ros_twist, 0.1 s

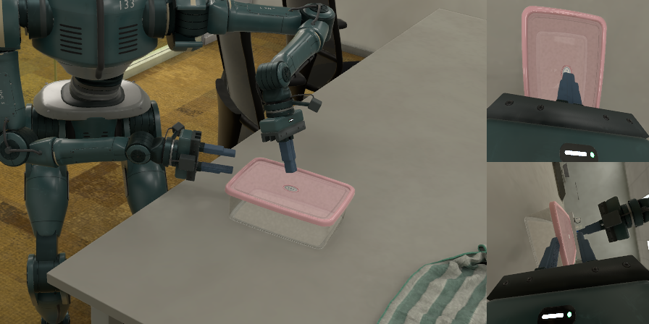R 322 279 100, 30 95 -5, 4 4 100, 35. L 416 397 132, 36 19 -91, 63 -77 9, 0. Camera 1788 -145 959, -83 26 -49, 25 96 9

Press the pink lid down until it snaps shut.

right_twist: {linear: {x: -0.015, y: -0.019, z: 0.000}, angular: {x: 0.00, y: 0.00, z: 0.00}}
right_gripper: {position: 0.035}
left_twist: {linear: {x: 0.006, y: -0.005, z: -0.003}, angular: {x: 0.00, y: 0.00, z: 0.00}}
left_gripper: {position: 0.000}
